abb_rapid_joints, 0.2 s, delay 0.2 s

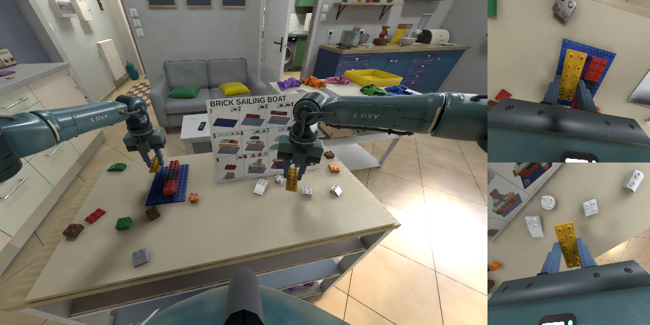R joints 102 33 -108 92 -80 79 -110, 499 -149 131, 1 1 -100, -24 -97 -1, 30. L joints 93 36 -106 56 -80 81 30, 597 319 94, -1 0 -100, 19 -98 0, 30. Torso joints 345. Base. Head 0 40. Camera 114 0 503, 76 0 -64, 0 -100 0
T_ROB_R: MoveAbsJ [102.4,33.2,-107.8,91.6,-79.9,78.6,-110.2], vmax, fine, tool0;
T_ROB_R: g_MoveTo 30.4;
T_ROB_L: MoveAbsJ [93.2,36.0,-105.6,56.0,-79.8,80.5,29.5], vmax, fine, tool0;
T_ROB_L: g_MoveTo 30.4;
Set_torso [345.3];
Set_base [0.0,0.0,0.0];
Set_head [0.0,40.1];

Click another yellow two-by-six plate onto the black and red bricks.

T_ROB_R: g_MoveTo 0.1;
T_ROB_L: MoveAbsJ [91.3,28.4,-104.8,50.2,-79.7,80.1,29.8], vmax, fine, tool0;
T_ROB_L: g_MoveTo 0.0;
Set_head [-0.1,40.2];
